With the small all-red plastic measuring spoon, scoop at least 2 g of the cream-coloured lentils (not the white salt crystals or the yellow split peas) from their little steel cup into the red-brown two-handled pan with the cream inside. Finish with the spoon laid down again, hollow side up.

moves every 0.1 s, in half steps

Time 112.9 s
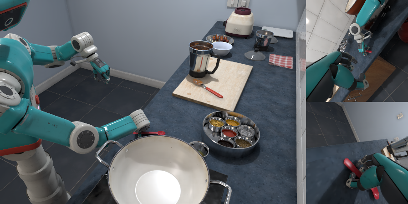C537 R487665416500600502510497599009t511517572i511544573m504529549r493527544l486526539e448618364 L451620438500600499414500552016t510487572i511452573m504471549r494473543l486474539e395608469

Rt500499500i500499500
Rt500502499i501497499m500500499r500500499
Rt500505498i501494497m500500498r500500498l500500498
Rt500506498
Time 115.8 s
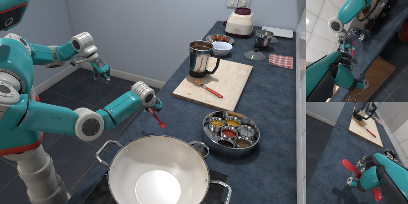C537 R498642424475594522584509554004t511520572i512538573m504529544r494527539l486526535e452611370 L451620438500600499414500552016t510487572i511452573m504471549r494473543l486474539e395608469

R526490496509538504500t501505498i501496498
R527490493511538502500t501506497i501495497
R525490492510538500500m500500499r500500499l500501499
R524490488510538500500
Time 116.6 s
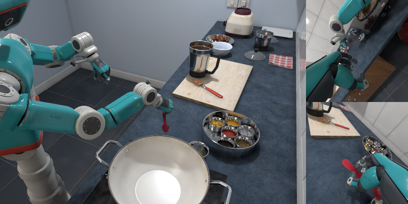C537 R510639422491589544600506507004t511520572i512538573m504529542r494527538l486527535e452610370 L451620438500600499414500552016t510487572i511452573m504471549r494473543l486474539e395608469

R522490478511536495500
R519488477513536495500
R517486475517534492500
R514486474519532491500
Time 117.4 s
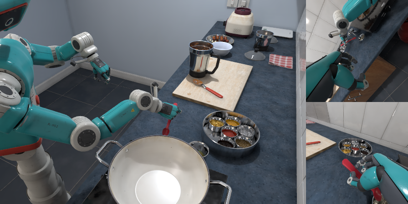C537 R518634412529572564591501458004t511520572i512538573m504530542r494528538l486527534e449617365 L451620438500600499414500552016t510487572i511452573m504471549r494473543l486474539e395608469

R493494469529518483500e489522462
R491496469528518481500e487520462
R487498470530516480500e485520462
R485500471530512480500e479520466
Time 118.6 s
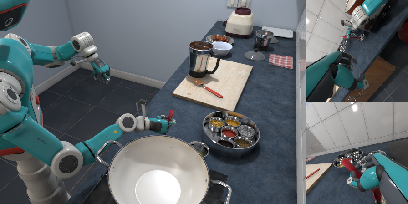C537 R515634402556531577581499441004t511520572i512538573m504530542r494528538l486527534e439627352 L451620437500600499414500552016t510487572i511452573m504471549r494473543l486474539e395608469

R502498493500516498500e503496514
R509498487500532498500
R511498485499538496500
R511500485499538496500
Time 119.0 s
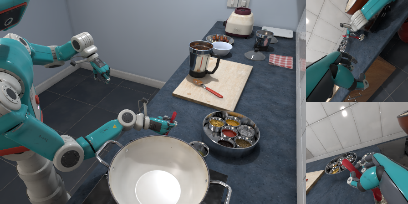C537 R517634399572530563567498425004t511520572i512538573m504530542r494528538l486527534e438627357 L451620437500600499414500552016t510487572i511452573m504471549r494473543l486474539e395608469

R509500486498538499500e507488539
R508504484498536499500
R505514486500526498500
R500524492
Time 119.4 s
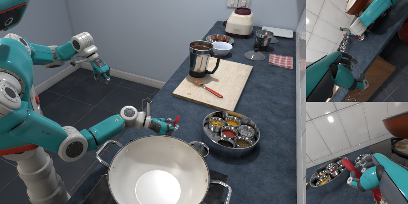C537 R519636397584530546549496413004t511520572i512538573m504530542r494528538l486527534e439625364 L451620438500600499414500552016t510487572i511452573m504471549r494473543l486474539e395608469

R499526496500504500500
R499526496499500502500
R497524497496500507500
R495522497495498512500
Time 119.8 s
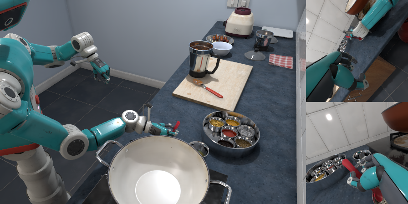C537 R519642396583533545549496413004t511520572i512538573m504530542r494528538l486527534e439624366 L451620438500600499414500552016t510487572i511452573m504471549r494473543l486474539e394608469

R493516496490498519500
R490514494486496526500
R493516496482496529500e512494499
R497518497481496531500e521486501
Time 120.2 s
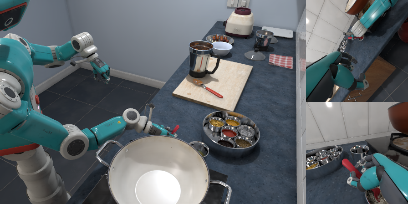C537 R518646396574553542551496414004t512520572i512538573m504530542r494528538l486527534e440624365 L451620438500600499414500552016t510487572i511452573m504471549r494473543l486474539e395608469

R500516500480496529500e523480509
R501514506482492527500
R500512510483484525500
R499510513485478522500
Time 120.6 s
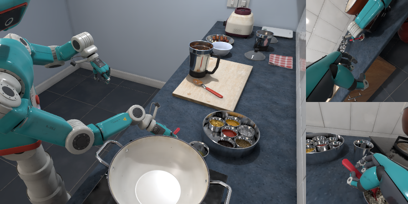C537 R518650398558571539559495420004t512520572i512538573m504530542r494528538l486527534e444621367 L451620438500600499414500552016t510487572i511452573m504471549r494473543l486474539e395608469

R497510515486476518500
R495510515486476518500e519480504
R493508514484476518500e522478505
R495508514480478519500e519474512
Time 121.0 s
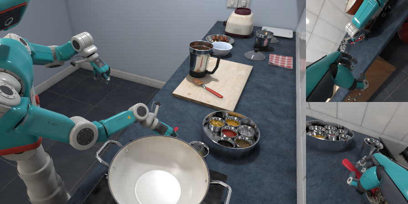C537 R518653402543581539572496430004t512520572i512538573m504530542r494528538l486527534e447618368 L451620438500600499414500552016t510487572i511452573m504471549r494473543l486474539e394608469

R492510516479476517500e521470518
R490508517478474518500t500508496i501494498r499500499l500500499e520468516
R487506513477474516500e516472515
R482506512479472515500e511480512
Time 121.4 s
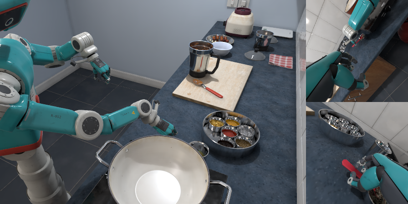C537 R516655405526591531583495445004t511520572i512539573m504530542r493528537l485527534e450612371 L451620438500600499414500552016t510487572i511452573m504471549r494473543l486474539e395608469

R480504511480470513500e507488504
R478502509482468510500t501505497i501495497r500500501l500500501e504494499
R476500510483468508500t501504498i501496498m500499501l501500501
R473500508483466506500t501503498m500499502r500500502l501500502
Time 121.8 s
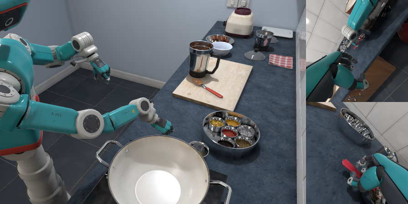C537 R511656409511597521595496469004t511520572i512539574m504529542r493528538l486527534e451612370 L451620438500600499414500552016t510487572i511452573m504471549r494473543l486474539e395608469

R473500507481466505500
R472500505481468505500t500504499m500500502
R474498502481468505500t500505498i500495497m500500501
R476498502480470503500i501495497
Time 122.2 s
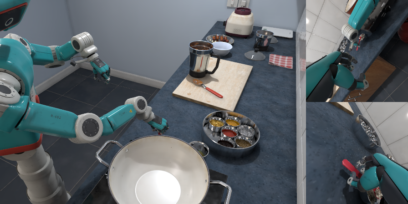C537 R506657410505599510599496490004t511520572i512539574m504529544r493528539l486527535e450614368 L451620438500600499414500552016t510487572i511452573m504471549r494473543l486474539e395608469

R484498500488482501500m500500499
R493498498496494501500
Rt501506498i501494497r500500499l500500499
R497498497
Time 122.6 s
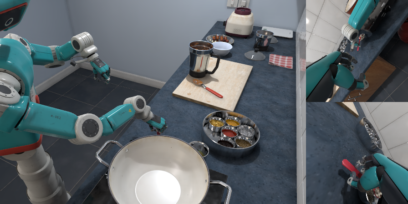C537 R505657410503600505600497499004t511520572i512539574m504529543r493528538l486527535e450614367 L451620438500600499414500552016t510487572i511452573m504471549r494473543l486474539e395608469

Rm500500499
hold
hold
hold
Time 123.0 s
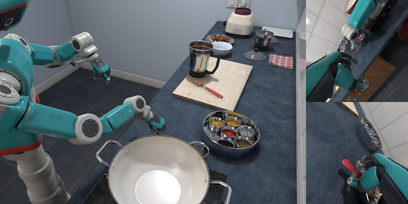C537 R505657410503600505600497499004t511520572i512539574m504529542r493528538l486527535e450614367 L451620438500600499414500552016t510487572i511452573m504471549r494473543l486474539e395608469

hold
hold
R514480497t500505498
R530460495
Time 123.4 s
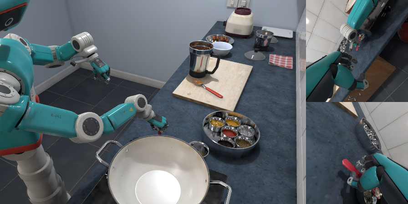C537 R507654410503600505600497499004t511520572i512539574m504529542r493528538l486527535e451613368 L451620438500600499414500552016t510487572i511452573m504471549r494473543l486474539e395608469

R536438487500502500500m500500501
R534420478500506500500
R534412469500512498500
R533412465500516498500
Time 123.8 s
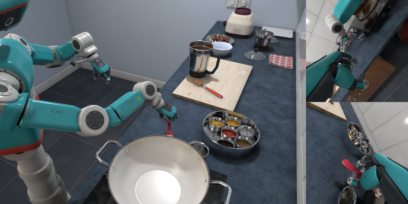C537 R515638406504600504600496492004t511520572i512539573m504529543r493528538l486527535e456606367 L451620437500600499414500552016t510487572i511452573m504471549r494473543l486474539e395608469

R532414462500518500500
R533418457500520500500
R533424449500524500500
R533430441500526500500
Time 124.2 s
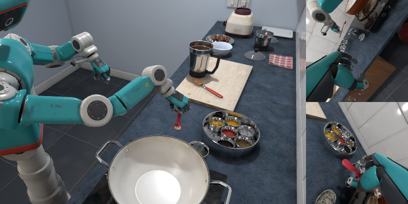C537 R523622397504600504597497477004t511520572i512539573m504529543r493528538l486527535e460597366 L451620438500600499414500552016t510487572i511452573m504471549r494473543l486474539e394608469

R529438431502528500500
R523444425502528500500
R518452422500530500500
R514460421500530498500
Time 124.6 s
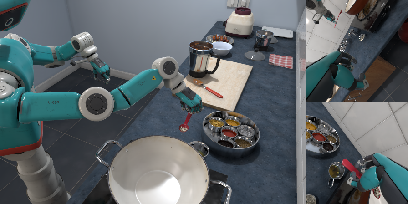C537 R529611382505600503590497457004t511520572i512539573m504529543r493528538l486527535e463588363 L451620437500600499414500552016t510487572i511452573m504471549r494473543l486474539e394608469

R510468420501530498500
R509476418503530497500
R505484419505532497500
R502490421509532494500
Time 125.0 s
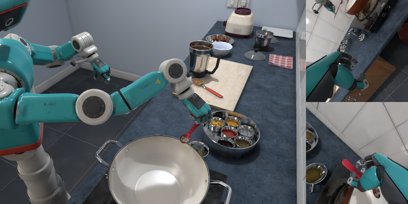C537 R531607367508600505580497440004t511520572i512539573m504529543r493528538l486527535e465585357 L451620437500600499414500552016t510487572i511452573m504471549r494473543l486474539e394608469

R499492426512528489500
R494490433515524484500e500516447
R486488442518518479500
R478486450521512476500
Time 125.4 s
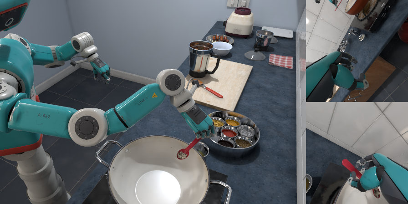C537 R532604353520597513567496426004t511520572i512539573m504529543r493528538l486527535e464590345 L451620437500600499414500552016t510487572i511452573m504471549r494473543l486474539e394608469

R472488461523502474500t501504499r500500501
R469492473524494472500
R467496481524490472500
R465498484525488474500i500496497l500500501
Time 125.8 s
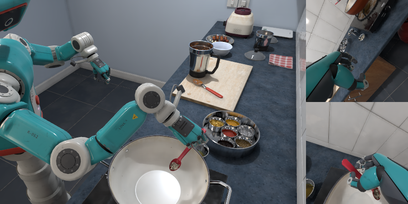C537 R526603347540586532569495427004t511519573i512538573m504529543r493528539l486527535e457600331 L451620437500600500414500552016t510487572i511452573m504471549r494473543l486474539e394608469

R465498484527488475500i500497498
R467498483527488475500t501504498m500500501
R470500485527488475500t501505498
R470500485527488475500t501506498i501496498
